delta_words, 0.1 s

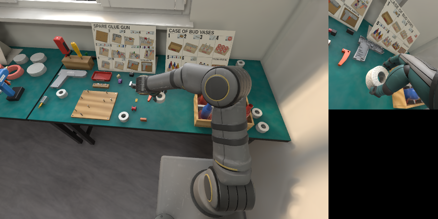R -24 612 476, 0 100 1, 58 -1 81, 52, tips 13 6 104, 18 70 105, 3 70 106. Base. Head 4 57. Camera 770, 0 84 54, 100 0 0

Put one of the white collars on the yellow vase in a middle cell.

R right 65 up 18 near 10 tipnear 1 cw 4 close 15t501508500i500495500m500498500 B500500500
